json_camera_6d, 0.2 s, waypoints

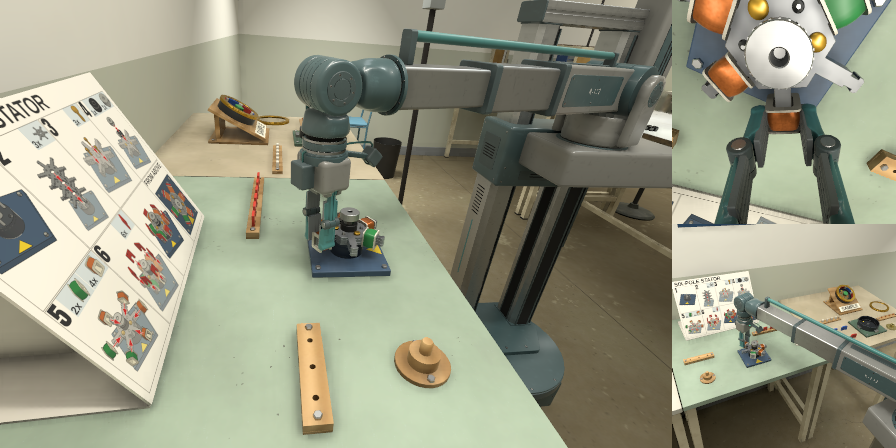R -26 17 593, -7 88 46, 61 41 -68, 25. Camera 1204, 7 -88 -47
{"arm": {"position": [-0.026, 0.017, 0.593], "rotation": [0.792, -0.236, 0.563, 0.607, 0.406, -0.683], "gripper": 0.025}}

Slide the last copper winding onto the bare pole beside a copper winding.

{"arm": {"position": [-0.021, 0.016, 0.597], "rotation": [0.792, -0.237, 0.562, 0.607, 0.406, -0.684], "gripper": 0.000}}
